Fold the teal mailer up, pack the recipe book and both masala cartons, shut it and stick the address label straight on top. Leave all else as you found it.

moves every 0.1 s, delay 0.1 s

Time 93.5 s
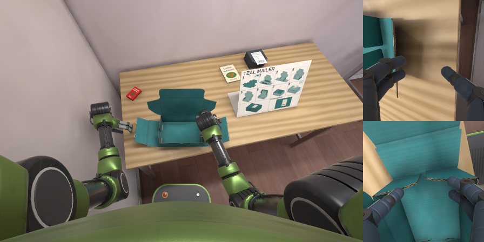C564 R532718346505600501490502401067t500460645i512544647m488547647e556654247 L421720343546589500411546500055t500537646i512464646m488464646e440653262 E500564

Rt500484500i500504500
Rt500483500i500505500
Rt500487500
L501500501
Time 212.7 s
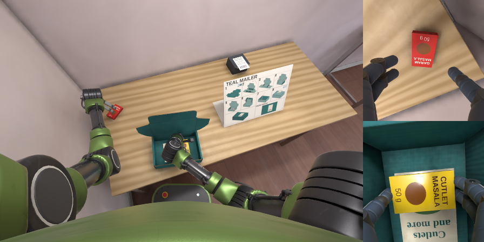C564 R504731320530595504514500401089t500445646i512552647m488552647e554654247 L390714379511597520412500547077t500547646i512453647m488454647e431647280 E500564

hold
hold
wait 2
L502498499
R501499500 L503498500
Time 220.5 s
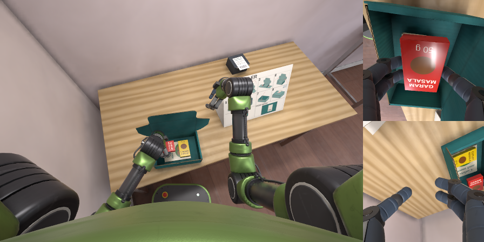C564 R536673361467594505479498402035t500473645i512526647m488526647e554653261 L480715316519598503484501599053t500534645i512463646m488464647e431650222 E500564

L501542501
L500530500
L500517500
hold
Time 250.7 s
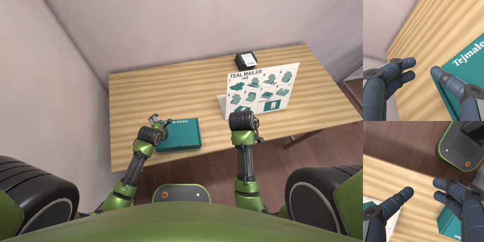C564 R573685317506599491416500446029t500476646i512523647m488523647e555653229 L469702351485552584557574464021t500519643i512481645m488481645e438653229 E500564

R560459468504534492500 L508498499510545531500
R560460469504534493500 L508498499509545531500
R562462471504534493500 L508498500507545531500
R565464474504533493500 L508498500506546531500
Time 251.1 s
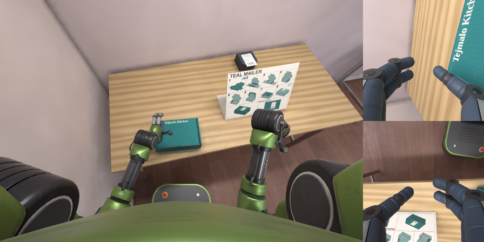C564 R593671306510599493402508482030t500476646i512523647m488523647e551653231 L473701351515541590505590458029t500524645i512478646m488477647e438652226 E500564

R569468479504531493500 L508497501505546531500
R572472484504529494500 L508496501505546532500
R575477488503524495500 L509496501504545532500
R575480491502520496500 L510496501503545533500
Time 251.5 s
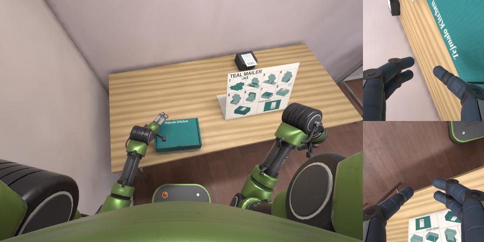C564 R615661299514599493403515519030t500476646i512523647m488523647e553654243 L476701351545546576454585475029t500524645i512478646m488477647e441653229 E500564

R568482493501514497500 L511496501501545533500
R556485494501509497500 L511496501501545533500
R536489495 L511496501500544533500
L512495500499544534500
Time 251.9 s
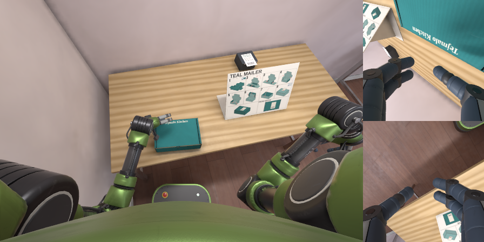C564 R638655296515599493409517537030t500476646i512523647m488523647e565653257 L480700351557565550422561511029t500524645i512478646m488477647e442654237 E500564

L513494501498543534500
R500498499 L514494501496543535500
L516494501495542535500
L518494501494541535500
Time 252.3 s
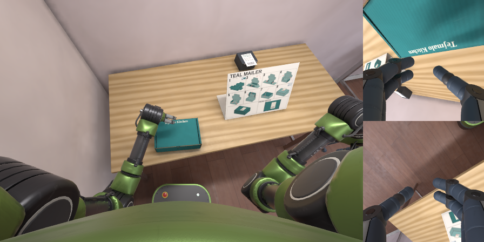C564 R642653295516598493409518538030t500476646i512523647m488523647e567653258 L484699351545586522420529552029t500524645i512478646m488477647e445654248 E500564

L519492501494536532500
L518492500495529526500
L512494499497519517500
hold
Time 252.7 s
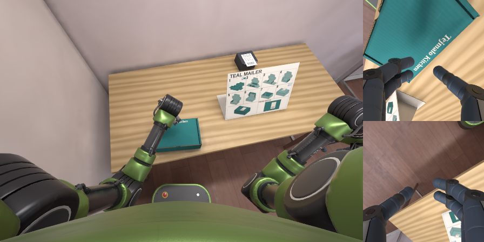C564 R642653295516598493409518538030t500476646i512523647m488523647e567653258 L490697351515599502442507581029t500524645i512478646m488477647e451653260 E500564

hold
L499499499
hold
hold
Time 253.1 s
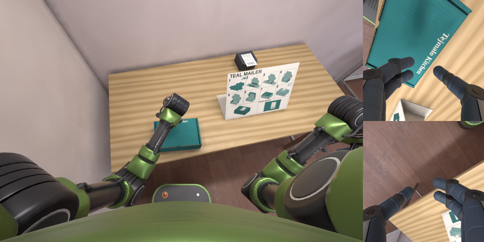C564 R642653295516598493409518538030t500476646i512523647m488523647e567653258 L491696351507600500449504586029t500524645i512478646m488477647e453653261 E500564

hold
hold
R498499499
L498499499
hold
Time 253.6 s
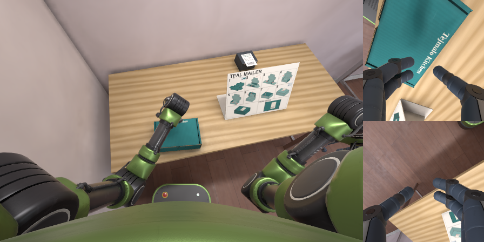C564 R642653295516598493409518538030t500476646i512523647m488523647e567653258 L491696351507600500449504586029t500524645i512478646m488477647e453653261 E500564

R498499499
hold
hold
B500498502
B501493507
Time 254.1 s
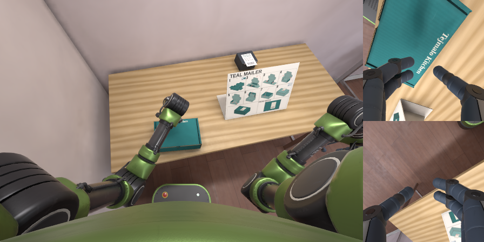C564 R642653295516598493409518538030t500476646i512523647m488523647e567653258 L491696351507600500449504586029t500524645i512478646m488477647e453653261 E500564

B501486515
B502479524
B503472532
B504465540
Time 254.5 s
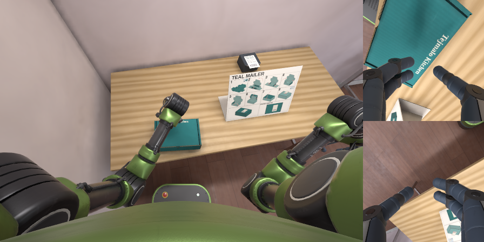C564 R642653295517598493409518538030t500476646i512523647m488523647e568653258 L492696351508600500449504586029t500524645i512478646m488477647e454653262 E500564

B505458547
B506453553
B507448558
B508444563
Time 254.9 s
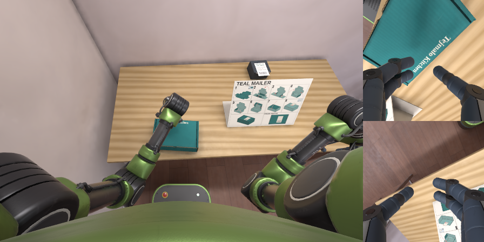C564 R642653296516598493409518538030t500476646i512523647m488523647e567653258 L491696351508600500449504586029t500524645i512478646m488477647e453653262 E500564

B509441567
B509439570
B509437572
B509436573
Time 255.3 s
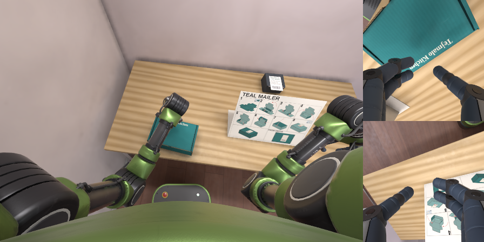C564 R642653296516598493409518538030t500476646i512523647m488523647e567653259 L491696351508600500449504586029t500524645i512478646m488477647e453653262 E500564

B510436573
B510436572
B509438570
B508441567
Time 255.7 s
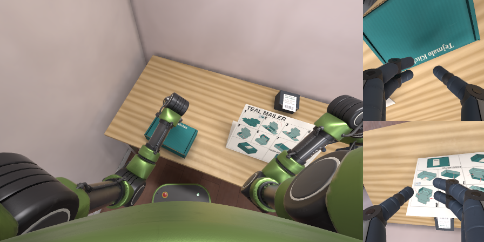C564 R642653296516598493409518538030t500476646i512523647m488523647e567653259 L491696351508600500449504586029t500524645i512478646m488477647e453653262 E500564

B508444563
B507448559
B506453553
B505458547
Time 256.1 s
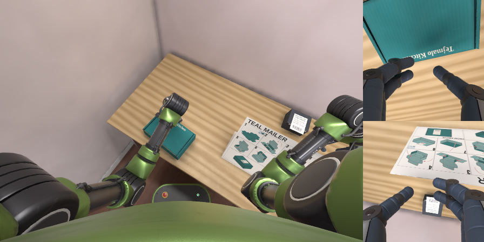C564 R641653296516598493409518538030t500476646i512523647m488523647e566653258 L490696351507600500449504586029t500524645i512478646m488477647e452653262 E500564

B504464540
B503471533
B503478525
B502485518
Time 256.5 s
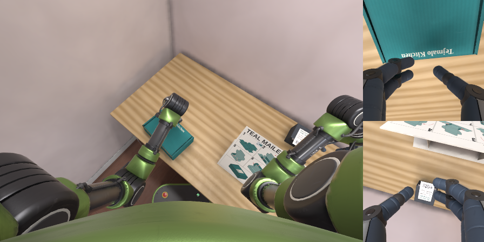C564 R641654295516598493409518538030t500476646i512523647m488523647e566653258 L490696351507600500449504586029t500524645i512478646m488477647e452653261 E500564

B501493509
hold
hold
hold
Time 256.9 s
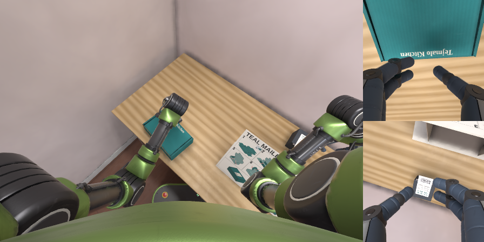C564 R641653295516598493409518538030t500476646i512523647m488523647e566653258 L490696351507600500449504586029t500524645i512478646m488477647e452653261 E500564

hold
hold
R509513501504503504500
R517527502508507508500
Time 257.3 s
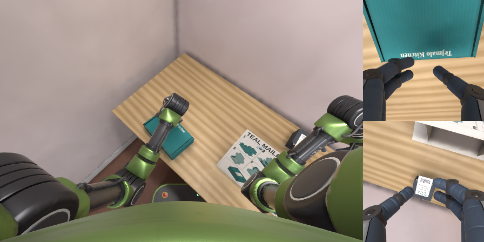C564 R642653295516598493409518538030t500476646i512523647m488523647e567653258 L491696351508600500449504586029t500524645i512478646m488477647e453653262 E500564

R528542503514512515500
R534551503519516521500
R539556504524520526500
R540558503527523528500
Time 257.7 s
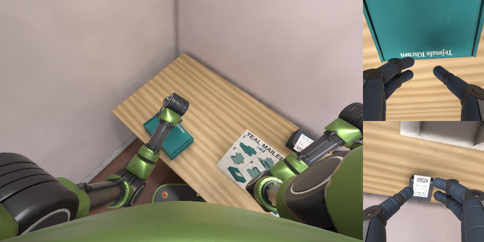C564 R650665297502600505413499549030t500476646i512523647m488523647e573652259 L491696351508600500449504586029t500524645i512478646m488477647e453653261 E500564

R540559503529524529500
R538559503529524530500
R536559503528524529500
R533558503526522527500
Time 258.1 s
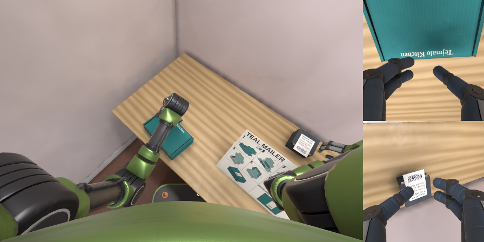C564 R662686300474589538436455562030t500476646i512523647m488523647e587648259 L491696351508600500449504586029t500524645i512478646m488477647e452653261 E500564

R526553502522519522500
R517546501516514516500
R509531500510509509500
hold
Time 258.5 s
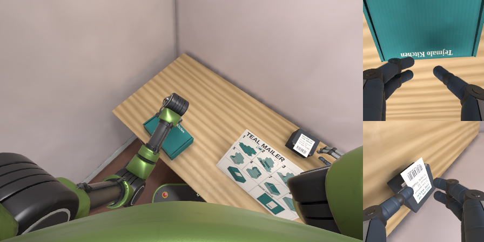C564 R671704301464565566467424557030t500476646i512523647m488523647e602641257 L490696351508600500449504586029t500524645i512478646m488477647e452653261 E500564

hold
hold
hold
hold
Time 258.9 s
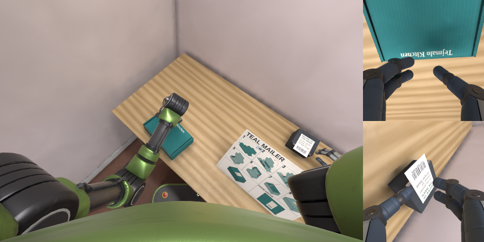C564 R673708302464561571472421555030t500476646i512523647m488523647e605639256 L490696351508600500449504586029t500524645i512478646m488477647e452653261 E500564

R498506500500500500500
R496514500501500501500
R494521501503500502500
R493525501
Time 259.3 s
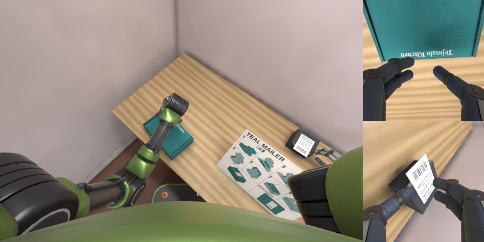C564 R672710302464561571472421554030t500476646i512523647m488523647e605639256 L491696351507600500449504586029t500524645i512478646m488477647e452653262 E500564

R492526503504500501500
R490526505503500501500
R487518511
R484510516
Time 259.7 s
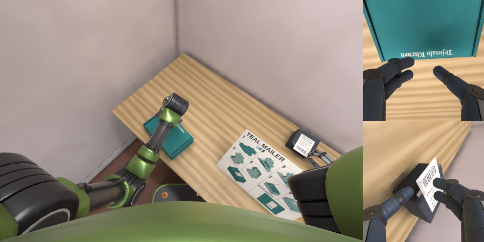C564 R670718303463557573474418551030t500476646i512523647m488523647e608637257 L491696351507600500449504586029t500524645i512478646m488477647e452653261 E500564

R482504518
R483501517
R487500513
R491499509
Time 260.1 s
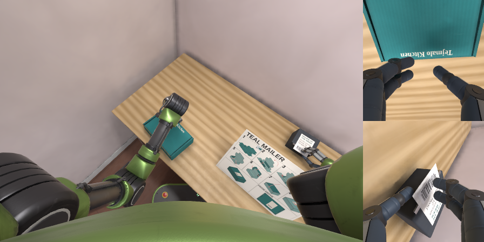C564 R665721309462557573474418551030t500476646i512523647m488523647e605639258 L490696351507600500449504586029t500524645i512478646m488477647e452653261 E500564

R494499505
hold
hold
hold
